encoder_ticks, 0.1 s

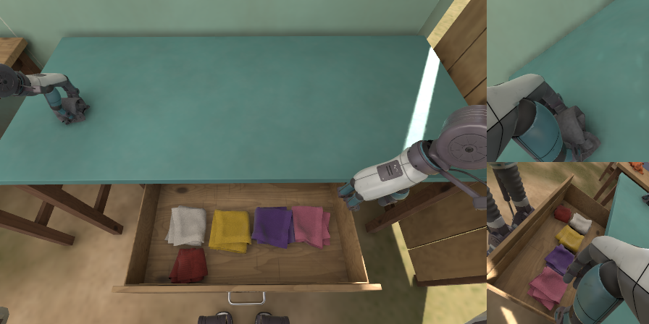R joints 22 78 -21 136 81 -68 -44, 379 -306 886, 1 -25 -97, 1 97 -25, 43, tips 21 26 153, 30 90 154, 6 90 154. L joints 64 69 -57 83 68 -41 14, 737 580 826, -2 0 -100, -100 2 2, 31, tips 22 -29 153, 29 -79 155, 6 -82 154. Torso joints 492. Base. Head 0 60. Camera 175 0 1440, 50 0 -87, 0 -100 0
2296,2930,1806,3598,2973,1275,1552,43,21,26,153,30,90,154,6,90,154,2775,2838,1398,2991,2826,1583,2202,31,22,-29,153,29,-79,155,6,-82,154,492,0,0,2048,2049,2734

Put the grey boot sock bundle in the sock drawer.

2297,2930,1806,3599,2973,1274,1553,43,21,26,153,30,89,154,6,90,154,2773,2839,1397,2993,2826,1584,2203,28,22,-31,153,29,-77,154,6,-81,154,491,0,0,2048,2049,2736
